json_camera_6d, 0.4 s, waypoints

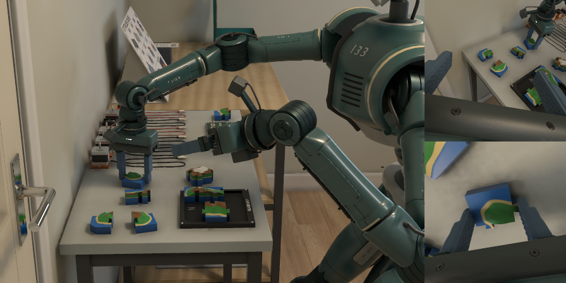R -190 85 1615, 0 93 37, -95 -12 29, 57. L -21 5 1194, -72 17 67, 65 -18 74, 110. Base. Camera 673, 0 -94 -35
{"right": {"position": [-0.190, 0.085, 1.615], "rotation": [-0.312, 0.347, -0.884, -0.950, -0.118, 0.289], "gripper": 0.057}, "left": {"position": [-0.021, 0.005, 1.194], "rotation": [-0.241, -0.970, -0.019, 0.647, -0.175, 0.742], "gripper": 0.110}, "base": [0.000, 0.000, 0.000]}

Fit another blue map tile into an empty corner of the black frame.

{"right": {"position": [-0.188, 0.076, 1.610], "rotation": [-0.296, 0.347, -0.890, -0.955, -0.110, 0.275], "gripper": 0.048}, "left": {"position": [-0.021, 0.004, 1.194], "rotation": [-0.241, -0.970, -0.019, 0.647, -0.175, 0.742], "gripper": 0.110}, "base": [0.000, 0.000, 0.000]}
